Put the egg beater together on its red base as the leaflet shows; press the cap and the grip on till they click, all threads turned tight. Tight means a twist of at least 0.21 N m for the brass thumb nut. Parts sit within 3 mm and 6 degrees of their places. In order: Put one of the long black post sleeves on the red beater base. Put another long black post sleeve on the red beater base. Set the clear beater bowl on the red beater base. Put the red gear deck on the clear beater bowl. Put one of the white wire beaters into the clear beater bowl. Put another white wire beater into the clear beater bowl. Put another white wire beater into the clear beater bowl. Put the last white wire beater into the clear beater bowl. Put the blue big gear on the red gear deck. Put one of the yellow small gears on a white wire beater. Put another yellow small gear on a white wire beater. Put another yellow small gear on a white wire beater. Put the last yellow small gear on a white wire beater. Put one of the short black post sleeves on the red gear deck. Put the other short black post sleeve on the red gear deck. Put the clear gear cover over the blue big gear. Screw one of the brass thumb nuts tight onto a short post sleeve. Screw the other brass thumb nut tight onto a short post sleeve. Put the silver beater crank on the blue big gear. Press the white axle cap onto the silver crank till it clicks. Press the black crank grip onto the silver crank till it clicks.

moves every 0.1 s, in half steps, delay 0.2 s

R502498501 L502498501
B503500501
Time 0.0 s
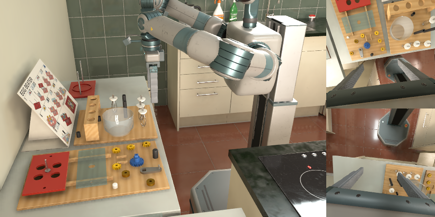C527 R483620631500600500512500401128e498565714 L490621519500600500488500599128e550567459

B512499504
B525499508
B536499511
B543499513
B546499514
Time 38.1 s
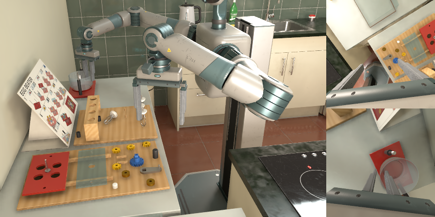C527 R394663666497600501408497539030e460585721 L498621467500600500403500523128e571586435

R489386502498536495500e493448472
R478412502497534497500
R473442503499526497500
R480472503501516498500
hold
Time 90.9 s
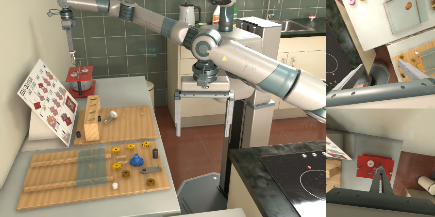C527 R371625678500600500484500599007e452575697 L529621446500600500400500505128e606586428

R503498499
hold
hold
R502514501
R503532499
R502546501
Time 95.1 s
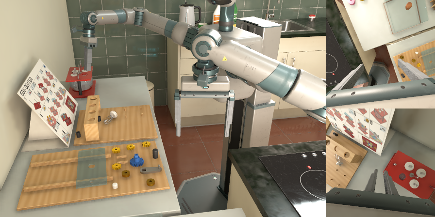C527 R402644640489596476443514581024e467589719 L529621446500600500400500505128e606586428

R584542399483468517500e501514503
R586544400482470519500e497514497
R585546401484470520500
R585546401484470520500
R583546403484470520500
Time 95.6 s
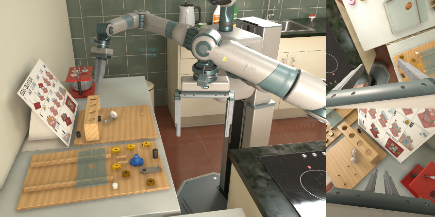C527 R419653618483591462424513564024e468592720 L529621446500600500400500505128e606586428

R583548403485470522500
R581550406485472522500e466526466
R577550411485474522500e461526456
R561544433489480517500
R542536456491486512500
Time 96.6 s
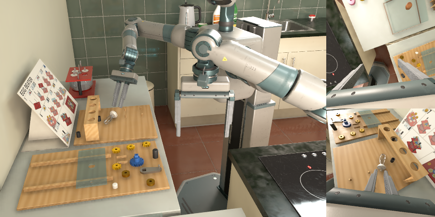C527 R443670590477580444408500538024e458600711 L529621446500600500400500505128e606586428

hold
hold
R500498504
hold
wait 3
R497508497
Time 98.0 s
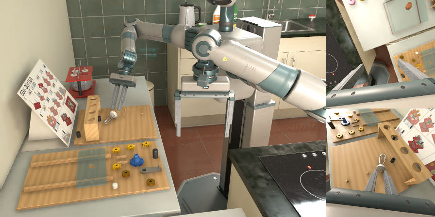C527 R441675587478580444407501537024e456603708 L529621445500600500400500505128e606586428

hold
hold
hold
R502500501500500500476
hold
hold
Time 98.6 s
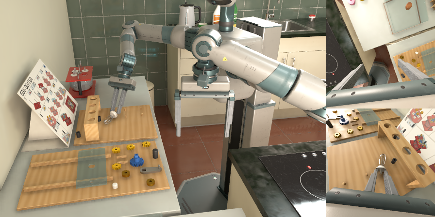C527 R441677586478580444407500537024e455604706 L529621445500600500400500505128e606586428

R501498503
hold
hold
R505484510
R508470520
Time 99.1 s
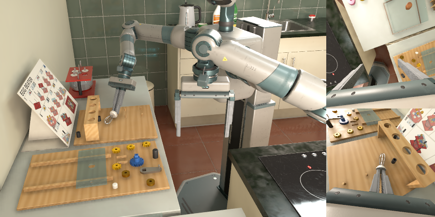C527 R441677586478580444407501537007e455604706 L529621445500600500400500505128e606586428

R510456525504500501500
R509448529508498501500e512462515 Le498500499
R502434529518496502500e500442496
R491422531529494502500
R480414537539492504500
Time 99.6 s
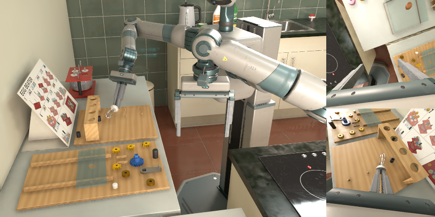C527 R442668591478582447407498536007e457598710 L529621446500600500400500505128e606586428

R469412548544490503500
R463416561546490502500
R457420570547490500500e494426470
R451426574547490500500e495432468
R448430579547488500500e496440471
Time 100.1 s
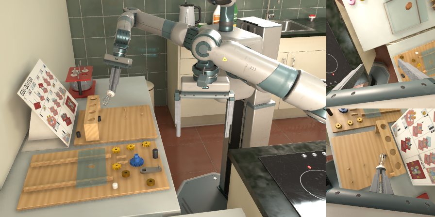C527 R435651601479594472405487528007e455582704 L529621445500600500400500505128e606586428

R444436582545488500500e497448469
R443440586546488498500
R440446587546490498500
R440448589546490496500
R436452592546490496500
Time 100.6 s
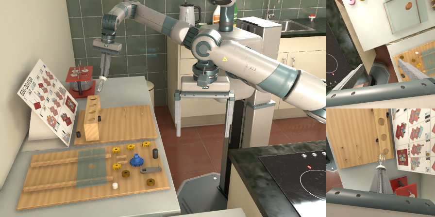C527 R422636620482598505403481512007e455571699 L529621445500600500400500505128e606586428

R436454592546488496500e492470465
R436458593546488496500e492472465
R434460593547490494500e495460462
R433462595547490494500e496458460
R433464595547490494500e494466459
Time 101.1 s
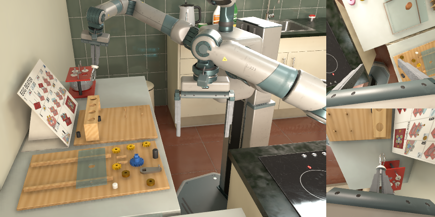C527 R410628637484593533401484499007e454565693 L529621445500600500400500505128e606586428

R432470597546490491500e489480462
R432474598546490491500e484492462
R431482596545490489500e482498461
R434490591544492491500
R445498574537494492500
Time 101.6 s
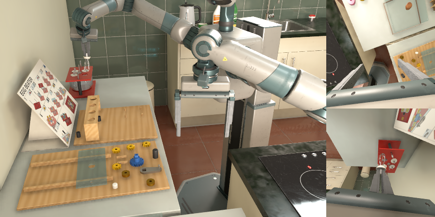C527 R394622658488577562401494487007e452560686 L529621445500600500400500505128e606586428

R461504554527494495500
R477506532516496497500
hold
hold
hold
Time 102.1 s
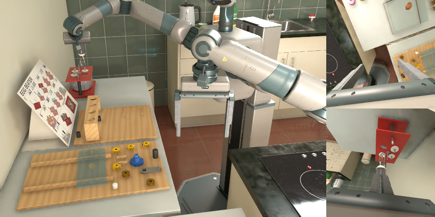C527 R387623667488567573401500484007e450562682 L529621445500600500400500505128e606586428

hold
R503516503
R504532501
R504548501
R504550501
R502544501
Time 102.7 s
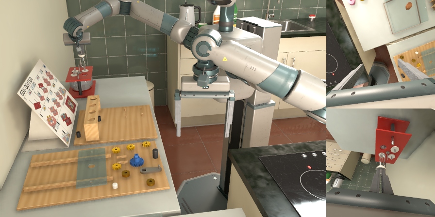C527 R387626667488567573401500484007e449564682 L529621445500600500400500505128e606586428

R502538501
R502538501
R503546503
R501564503
R501580503
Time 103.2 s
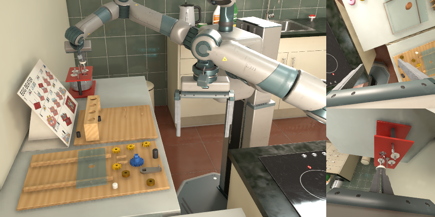C527 R387636667488567573401500484007e447568682 L529621445500600500400500505128e606586428

R501576503
R502560501
R502540501
R504526501
R502514501
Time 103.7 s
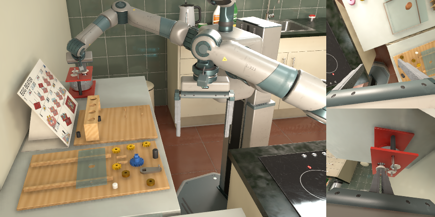C527 R387651667488567573401500484007e444575681 L529621445500600500400500505128e606586428

R502506501
hold
hold
R501500503500500500517
hold
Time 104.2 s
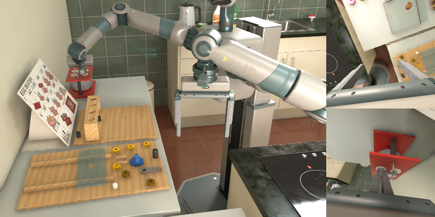C527 R387653667488567573401500484007e444576681 L529621445500600500400500505128e606586428

hold
hold
R502486501e499490491
R503466499
R516458474496500500500
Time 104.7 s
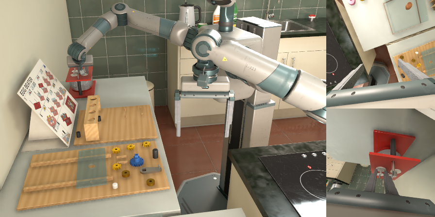C527 R387653667488567573401500484024e444576681 L529621445500600500400500505128e606586428

R537466435490500498500
R554484399485502499508
R563494381484502498500
R568502374482502498500e485490443
R569506372482502498500e486488439
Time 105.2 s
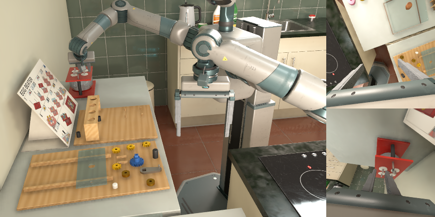C527 R395647653489572569401499484032e444572676 L529621445500600500400500504128e606586428

R571508373482502498500
R570510374482502498500
R569510372480502497500
R569512372480502497500
R569512372480502497500e488502423
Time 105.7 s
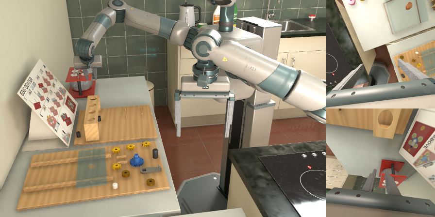C527 R410649622490581558401498486032e441570663 L529621445500600500400500505128e606586428

R568512374482502498500e491500420
R568512374482502498500e493502416
R568512374482504498500e494506417
R568512374480502497500e496508418
R569512372480502497500e499510416
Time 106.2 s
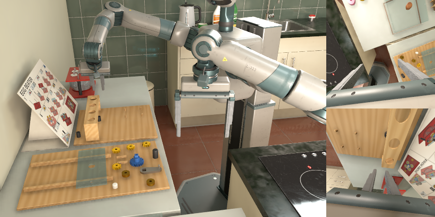C527 R425652594492588547401498487032e439570646 L529621445500600500400500504128e606586428

R569514372480502497500e501512415
R569514372480502497500e505512412
R566514373480502497500
R568514374480502497500
R568516374481502499500
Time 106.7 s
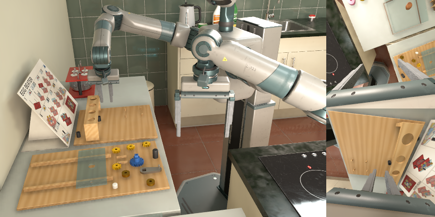C527 R438655569495593535401498489032e440572628 L529621445500600500400500505128e606586428

R568516374481502499500
R569516372480502497500
R569516372480502497500
R569516372480502497500e529520409
R568518374480502497500
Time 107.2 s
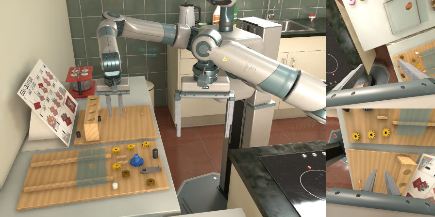C527 R452658541497597523400499491032e443576609 L529621445500600500400500505128e606586428

R568520374480502497500
R566520373480502497500
R565522375481502499500
R565524377481502499500
R560524390482502498500
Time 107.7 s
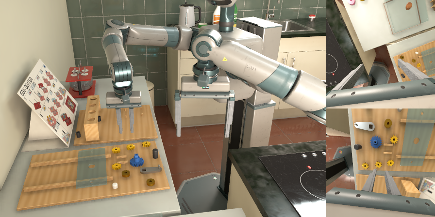C527 R466663513499600510400500493032e451581589 L529621445500600500400500505128e606586428

R546522415485500499500
R528516446490500498500
R514508473494500500500
hold
hold
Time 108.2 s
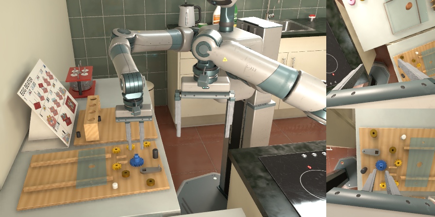C527 R475667495500600501400500493032e458587578 L529621445500600500400500505128e606586428

hold
hold
R501506496
R500514489500502500500
R500526487
R499530491
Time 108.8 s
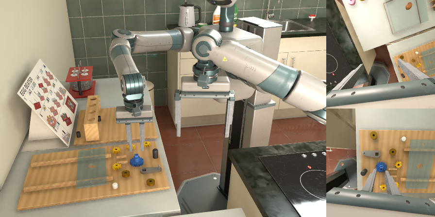C527 R475669494500600500400500494032e458588577 L529621445500600500400500505128e606586428

R501528496
R502520501
hold
hold
R501500503
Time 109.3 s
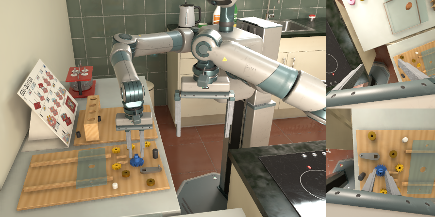C527 R475674492500600501400500494032e459591575 L529621445500600500400500505128e606586428

R501498503500502500468
hold
R501498503
hold
hold
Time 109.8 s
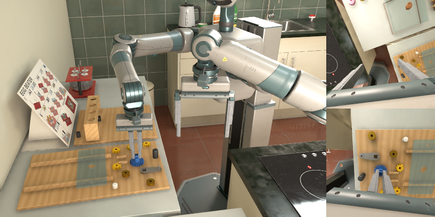C527 R475674492500600501400500495013e459591575 L529621445500600500400500505128e606586428

hold
R496482511
R488464526
R473448556498498499500
R458444585
R446446606500498500500
R441452615e447460604
